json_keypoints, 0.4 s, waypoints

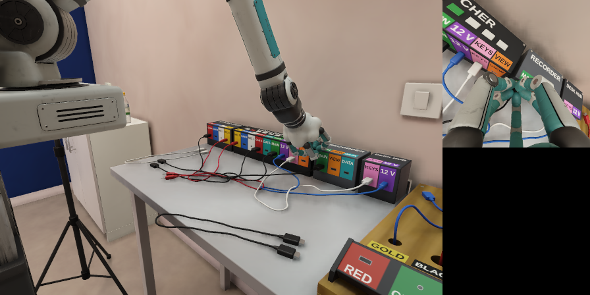R 670 -219 105, 72 -1 -70, -21 -95 -21, 11, tips 0 -15 143, 9 -3 141, 7 10 141, -8 11 141, -13 -4 141. Base. Camera -31 -608 350, 62 72 -29, 75 -66 -3
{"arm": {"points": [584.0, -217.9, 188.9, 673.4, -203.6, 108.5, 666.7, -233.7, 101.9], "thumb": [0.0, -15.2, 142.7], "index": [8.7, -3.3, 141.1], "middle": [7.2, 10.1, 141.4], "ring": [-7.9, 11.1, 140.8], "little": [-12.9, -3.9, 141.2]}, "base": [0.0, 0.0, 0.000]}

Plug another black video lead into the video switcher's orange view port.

{"arm": {"points": [548.2, -129.8, 194.6, 641.3, -108.3, 118.2, 630.8, -153.1, 107.4], "thumb": [0.0, -22.2, 146.7], "index": [20.7, -7.3, 147.1], "middle": [12.9, 17.6, 146.2], "ring": [-12.9, 18.1, 146.8], "little": [-20.9, -6.9, 147.2]}}
